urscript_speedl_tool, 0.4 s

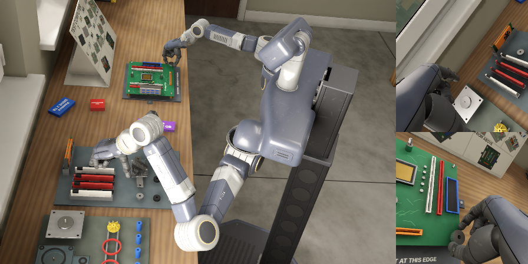R 16 1252 1882, 0 100 0, -92 0 38, 14, tips 19 27 125, 15 67 126, 6 44 74, -10 40 66, -22 39 60. L -141 1042 994, -1 100 0, 94 1 -35, 72, tips 15 13 123, 15 -106 123, 6 -43 74, -10 -40 66, -21 -39 59. Base. Camera 1293, 7 66 75, 99 -11 0

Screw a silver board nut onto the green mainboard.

speedl(in_tool([-0.001, 0.000, -0.002, 0.01, 0.00, -0.50]), a=5) # right
rq_move(214) # right
set_thumb([-0.007, -0.011, 0.001]) # right
set_index([0.000, 0.007, 0.001]) # right
set_middle([0.000, 0.000, 0.000]) # right
set_ring([0.000, 0.000, 0.000]) # right
set_little([0.000, 0.000, 0.000]) # right
speedl(in_tool([0.000, 0.000, 0.000, 0.00, 0.00, 0.00]), a=5) # left
rq_move(63) # left
set_thumb([0.000, 0.000, 0.000]) # left
set_index([0.000, 0.000, 0.000]) # left
set_middle([0.000, 0.000, 0.000]) # left
set_ring([0.000, 0.000, 0.000]) # left
set_little([0.000, 0.000, 0.000]) # left
set_base([0.000, 0.000, 0.000])
